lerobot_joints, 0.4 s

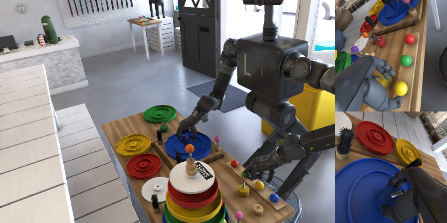R joints 15 13 -40 117 -17 -103 61, 399 -112 64, 0 0 -100, 90 -45 0, 36, tips 16 21 124, 24 72 125, 6 72 125, -10 43 56, -22 41 51. L joints 20 88 -60 126 68 -23 -11, 281 288 61, 0 0 -100, -62 78 0, 47, tips 15 -16 124, 24 -77 126, 6 -78 125, -10 -40 66, -22 -39 60. Torso joints 288. Base. Camera 890 880 845, -33 -81 -48, -90 42 -10
{"right_j1.pos": 15.2, "right_j2.pos": 12.6, "right_j3.pos": -40.2, "right_j4.pos": 117.1, "right_j5.pos": -16.6, "right_j6.pos": -102.8, "right_j7.pos": 61.4, "right_grip.pos": 37, "right_thumb_x.pos": 15.8, "right_thumb_y.pos": 20.9, "right_thumb_z.pos": 124.1, "right_index_x.pos": 24.2, "right_index_y.pos": 71.9, "right_index_z.pos": 125.0, "right_middle_x.pos": 6.0, "right_middle_y.pos": 71.7, "right_middle_z.pos": 125.2, "right_ring_x.pos": -10.0, "right_ring_y.pos": 43.1, "right_ring_z.pos": 55.8, "right_little_x.pos": -21.6, "right_little_y.pos": 41.3, "right_little_z.pos": 51.2, "left_j1.pos": 20.1, "left_j2.pos": 87.7, "left_j3.pos": -59.6, "left_j4.pos": 126.4, "left_j5.pos": 68.0, "left_j6.pos": -22.5, "left_j7.pos": -11.3, "left_grip.pos": 49, "left_thumb_x.pos": 15.1, "left_thumb_y.pos": -15.6, "left_thumb_z.pos": 124.2, "left_index_x.pos": 23.8, "left_index_y.pos": -77.4, "left_index_z.pos": 125.8, "left_middle_x.pos": 6.0, "left_middle_y.pos": -77.7, "left_middle_z.pos": 125.1, "left_ring_x.pos": -9.6, "left_ring_y.pos": -39.9, "left_ring_z.pos": 66.3, "left_little_x.pos": -21.6, "left_little_y.pos": -39.3, "left_little_z.pos": 59.7, "t1.pos": 288.3, "forward.pos": 0.0, "left.pos": 0.0, "turn_left.pos": 0.0}

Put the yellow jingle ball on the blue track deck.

{"right_j1.pos": 15.5, "right_j2.pos": 17.3, "right_j3.pos": -40.6, "right_j4.pos": 119.5, "right_j5.pos": -9.6, "right_j6.pos": -97.2, "right_j7.pos": 55.3, "right_grip.pos": 40, "right_thumb_x.pos": 15.8, "right_thumb_y.pos": 19.7, "right_thumb_z.pos": 124.1, "right_index_x.pos": 24.2, "right_index_y.pos": 73.0, "right_index_z.pos": 125.1, "right_middle_x.pos": 6.0, "right_middle_y.pos": 72.8, "right_middle_z.pos": 125.2, "right_ring_x.pos": -10.4, "right_ring_y.pos": 42.5, "right_ring_z.pos": 55.9, "right_little_x.pos": -20.8, "right_little_y.pos": 40.5, "right_little_z.pos": 51.9, "left_j1.pos": 20.1, "left_j2.pos": 87.8, "left_j3.pos": -59.6, "left_j4.pos": 126.5, "left_j5.pos": 68.1, "left_j6.pos": -22.5, "left_j7.pos": -11.4, "left_grip.pos": 49, "left_thumb_x.pos": 15.2, "left_thumb_y.pos": -15.7, "left_thumb_z.pos": 124.2, "left_index_x.pos": 23.4, "left_index_y.pos": -78.2, "left_index_z.pos": 125.9, "left_middle_x.pos": 5.9, "left_middle_y.pos": -77.7, "left_middle_z.pos": 125.0, "left_ring_x.pos": -9.6, "left_ring_y.pos": -40.0, "left_ring_z.pos": 66.0, "left_little_x.pos": -21.4, "left_little_y.pos": -39.3, "left_little_z.pos": 59.8, "t1.pos": 288.2, "forward.pos": -0.1, "left.pos": 0.1, "turn_left.pos": 0.0}
